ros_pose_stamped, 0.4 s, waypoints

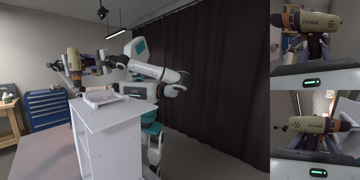R 455 -138 712, -1 100 0, -10 0 -100, 90. L 418 -179 731, 0 -100 5, 20 5 98, 47. Base. Camera 911 389 703, -87 -44 -22, -44 90 -3
right_pose: {position: {x: 0.4546, y: -0.1377, z: 0.7119}, orientation: {x: -0.707, y: 0.031, z: 0.038, w: 0.705}}
right_gripper: {position: 0.0903}
left_pose: {position: {x: 0.4182, y: -0.1788, z: 0.7312}, orientation: {x: 0.684, y: 0.071, z: -0.073, w: 0.722}}
left_gripper: {position: 0.0469}
base: {forward: 0.0000, left: 0.0000, turn_left: 0.000}

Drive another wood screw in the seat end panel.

right_pose: {position: {x: 0.4536, y: -0.1391, z: 0.7069}, orientation: {x: -0.707, y: 0.035, z: 0.032, w: 0.706}}
left_pose: {position: {x: 0.4163, y: -0.1797, z: 0.7294}, orientation: {x: 0.684, y: 0.068, z: -0.070, w: 0.723}}
left_gripper: {position: 0.0370}
base: {forward: 0.0002, left: 0.0000, turn_left: 0.000}
